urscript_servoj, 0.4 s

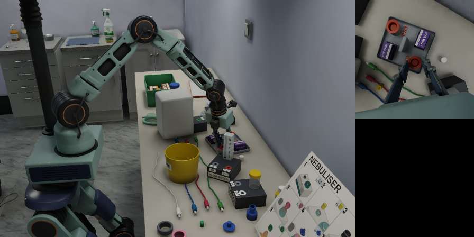R joints -26 45 -18 95 42 34 110, 597 176 46, 18 22 -96, 76 -65 0, 40. Torso joints 347. Base. Camera 321 -1101 793, 6 90 -43, 100 -8 -2
servoj([-0.4467, 0.7918, -0.3137, 1.6636, 0.7394, 0.5965, 1.9257])
rq_move(180)
set_torso([0.347])
set_base([0.000, 0.000, 0.0000])

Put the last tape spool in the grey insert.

servoj([-0.4619, 0.7624, -0.3355, 1.6674, 0.7235, 0.6202, 1.9524])
rq_move(150)
